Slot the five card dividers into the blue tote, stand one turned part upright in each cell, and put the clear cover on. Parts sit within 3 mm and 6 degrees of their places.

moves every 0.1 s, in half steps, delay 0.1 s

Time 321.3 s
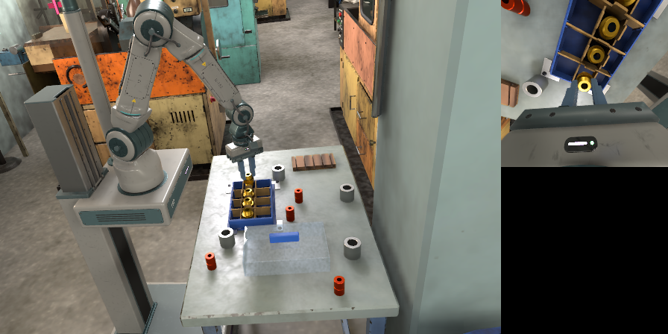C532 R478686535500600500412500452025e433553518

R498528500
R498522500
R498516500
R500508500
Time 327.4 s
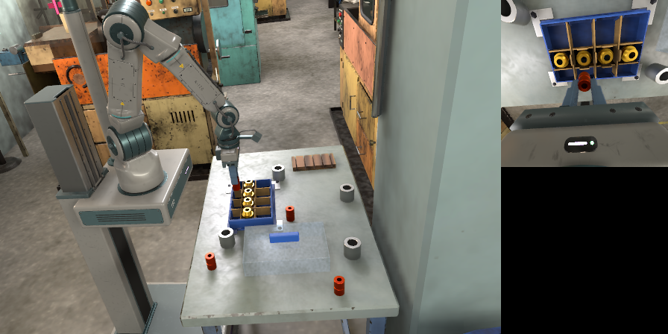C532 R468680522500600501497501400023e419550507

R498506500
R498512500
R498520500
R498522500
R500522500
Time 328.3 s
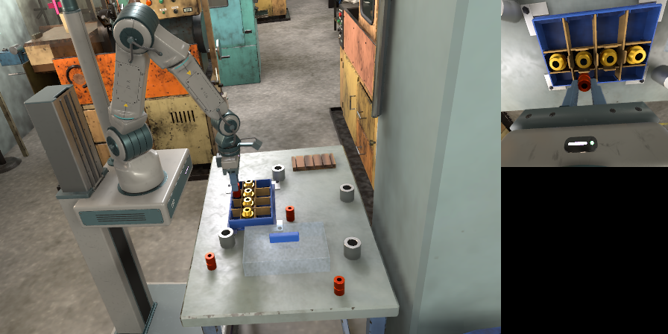C532 R468687522500600501497501400023e426553505

R500524500498498500500
R500516500
R500510500
hold
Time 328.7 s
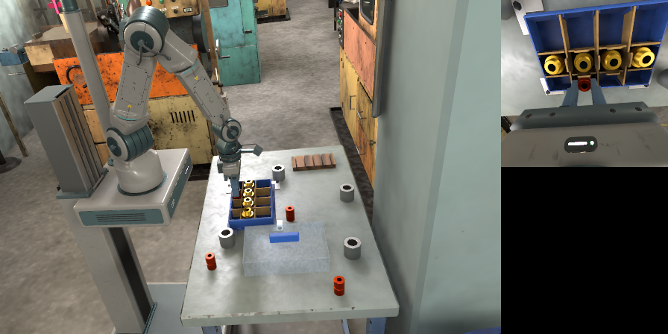C532 R468692522500600500498500400023e431555505

hold
R500500500
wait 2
R500500500500500500510
R500500500500500500506
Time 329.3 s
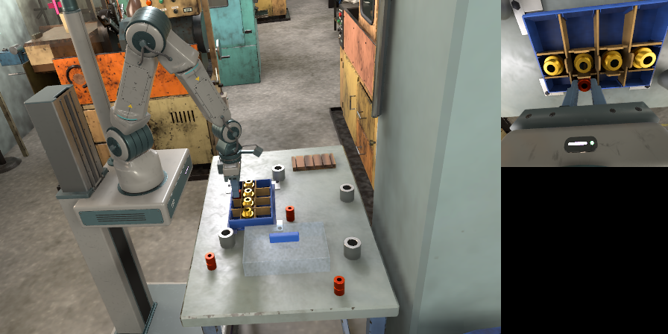C532 R468693522500600500498500400023e432556505

hold
hold
R500490500e487496490
R500472500
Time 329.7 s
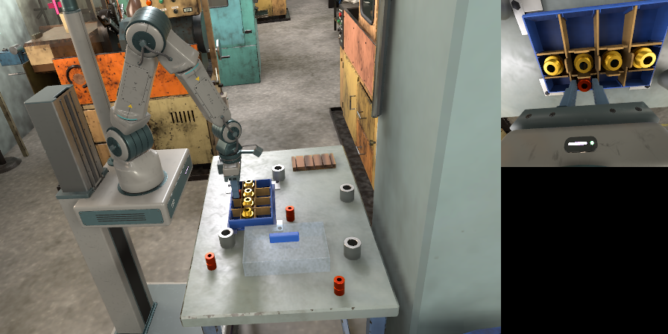C532 R468693522500600500498500400029e431556505

R509460491
R526460481
R553470464
R576480449
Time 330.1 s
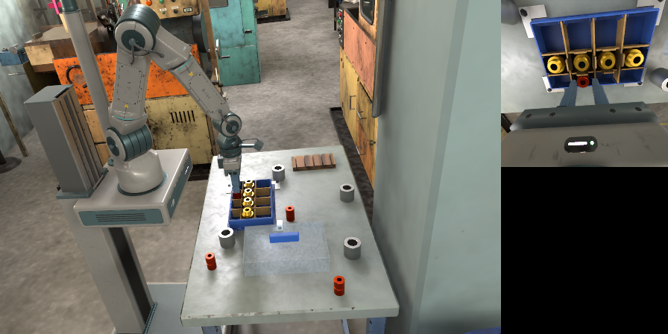C532 R470686520500600500498500400029e426554504

R590488440500500500512
R596494437
R594496436
R594498436e540546450
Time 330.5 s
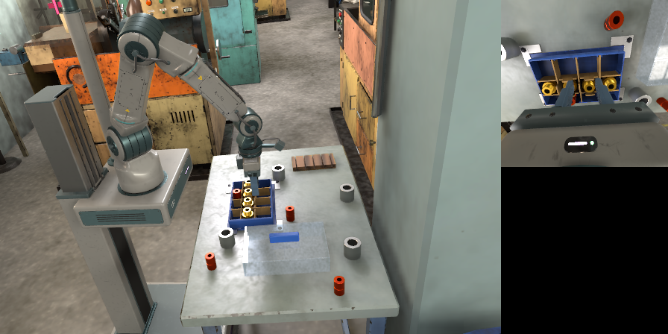C532 R487683509500600500498500400041e430559495

R587502442
R574508450
R553514462
R533516478
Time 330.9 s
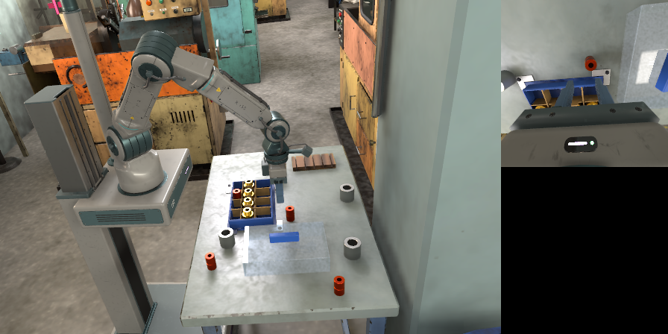C532 R505684498500600500498500400041e438568487

R518514488
R506510497
R502504498
R500502500
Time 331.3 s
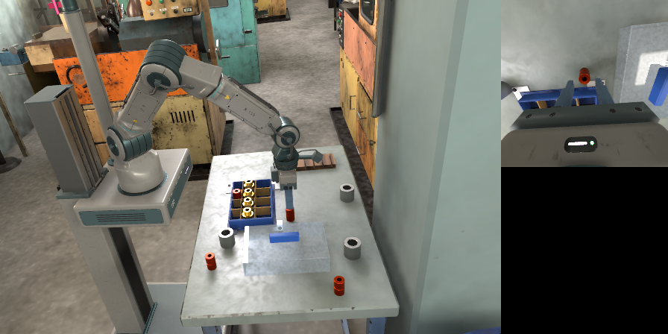C532 R509686494500600500498500400041e442572485

hold
hold
hold
R500508500
R500520500
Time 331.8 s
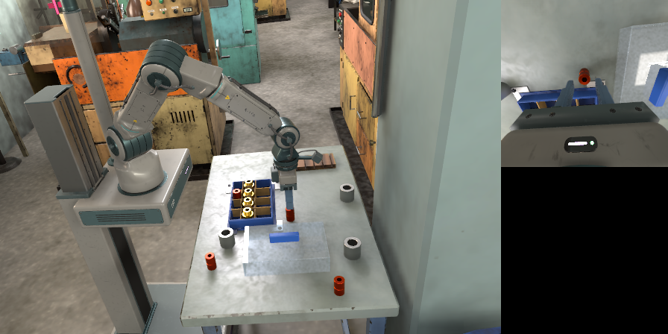C532 R509687494500600500498500400041e442572485

R500530500
R500534500
R500526500
R500516500
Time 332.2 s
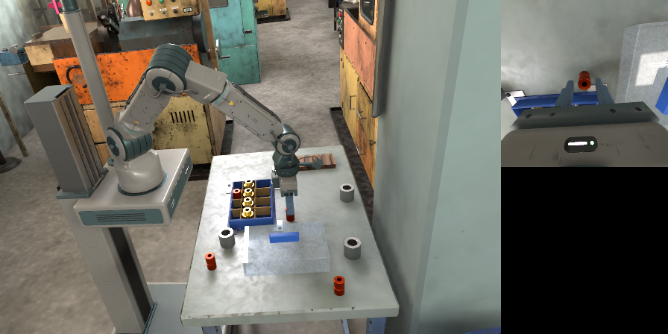C532 R509693494500600500498500400041e445574484

hold
hold
hold
R500500500502500500478
hold
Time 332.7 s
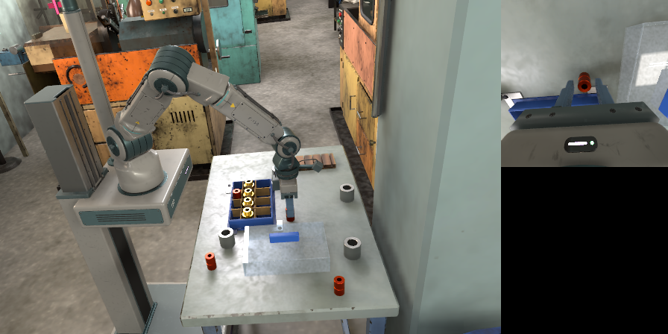C532 R509694494500600500498500400041e446575484

R500500500
hold
R500492500
R498480500500500500493
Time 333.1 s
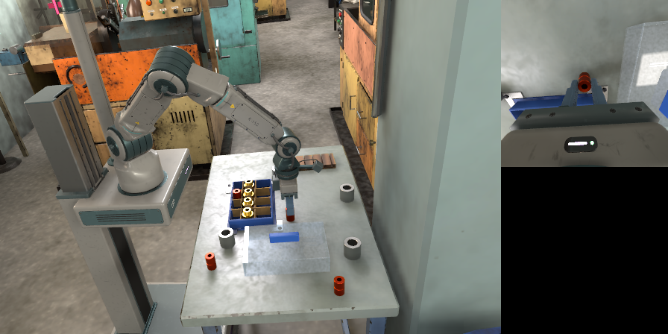C532 R509694495500600501498501400025e445575484

R492462503
R477444507500500500504
R456438517e446450518
R427450526e435444523
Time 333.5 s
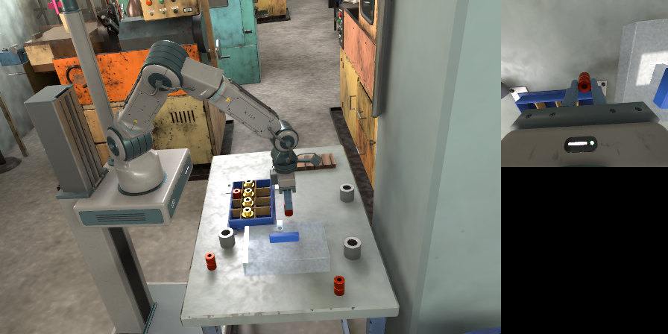C532 R508687495500600501498501400025e441571485

R407468534e432442530
R399478537e433444539
R399482537e435448543
R399484535e434452547
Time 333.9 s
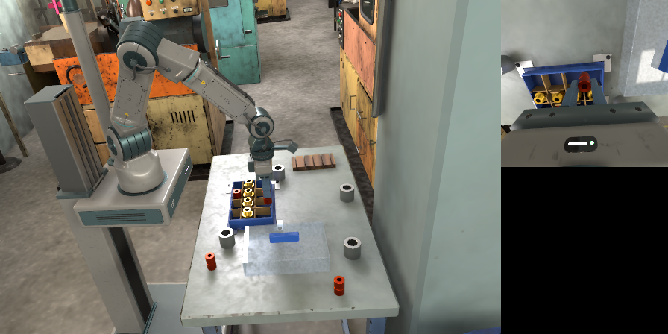C532 R491679501501600500498500400025e428559491

R410490532e440460545
R424498527e455472539
R445508520e475484525
R469514510e493494509
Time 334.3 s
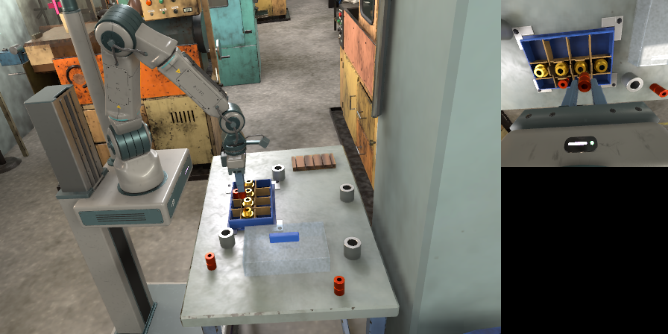C532 R473677507500600500498500400025e416551500

R485514504e504502498
R496510502e507504495
R498506502e504502496
hold
